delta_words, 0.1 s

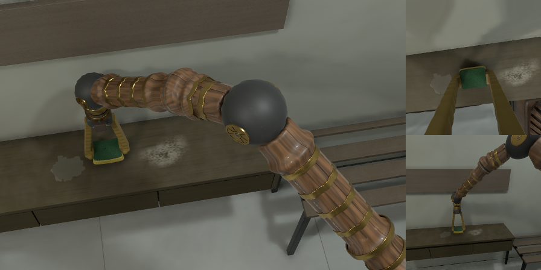R -256 1645 861, -1 100 0, 98 1 19, 81. Camera 1686, 2 87 49, 100 -2 0

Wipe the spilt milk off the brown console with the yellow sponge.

R right 4 up 3 away 1 tipaway 0 close 1
